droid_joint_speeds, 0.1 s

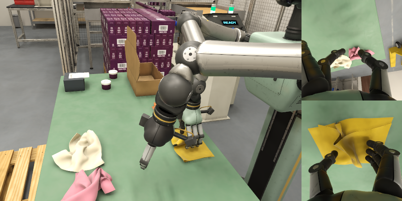R joints 110 2 -110 95 -68 18 90, 478 51 34, 0 0 -100, -6 100 0, 73, tips 0 -46 145, 23 45 146, 0 45 146, -23 45 147. L joints 119 29 -123 70 -66 29 8, 700 244 148, 20 -15 -97, 58 81 0, 31, tips 0 25 145, 23 -103 129, 0 -24 146, -23 -101 131. Torso joints 655. Base. Camera 836 689 587, -26 -84 -48, -96 27 4

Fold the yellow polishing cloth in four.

[-0.02, -0.01, 0.00, 0.02, 0.01, -0.03, 0.03, 0.41, 0.000, 0.000, 0.000, 0.000, 0.000, 0.000, 0.000, 0.000, 0.000, 0.000, 0.000, 0.000, 0.00, 0.00, 0.00, 0.00, 0.00, 0.00, 0.00, 0.75, 0.000, 0.000, 0.000, 0.000, 0.000, 0.000, 0.000, 0.000, 0.000, 0.000, 0.000, 0.000, 0.000, 0.000, 0.000, 0.00]
